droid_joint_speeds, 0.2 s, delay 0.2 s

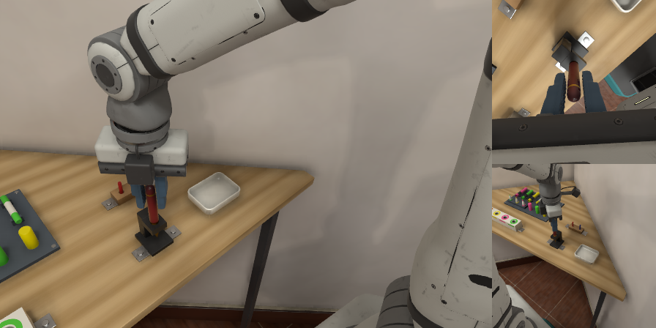R joints -26 7 120 0 53 58, 421 178 118, 0 0 -100, -52 -85 0, 20. Torso joints 373. Camera 77 282 523, 57 -46 -68, -55 -83 10

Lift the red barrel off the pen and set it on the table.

[0.00, 0.00, 0.00, 0.00, 0.00, 0.39, 0.93, 0.000]
